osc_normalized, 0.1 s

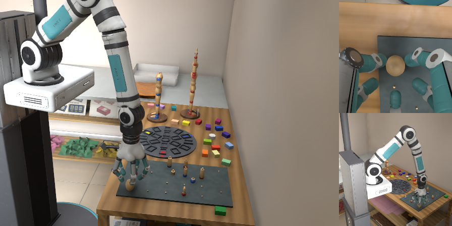R 456 -98 72, 0 0 -100, 66 75 0, 52, tips 0 -33 147, 33 -10 147, 20 28 147, -20 28 146, -33 -11 147. Base. Camera 810 -1036 790, -21 89 -41, 96 26 6

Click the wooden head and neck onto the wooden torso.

[0.000, 0.003, -0.015, 0.000, 0.000, 0.000, 0.43, 0.000, 0.000, 0.000, 0.000, 0.000, 0.000, 0.000, 0.000, 0.000, 0.000, 0.000, 0.000, 0.000, 0.000, 0.000, 0.000, 0.000, 0.000]
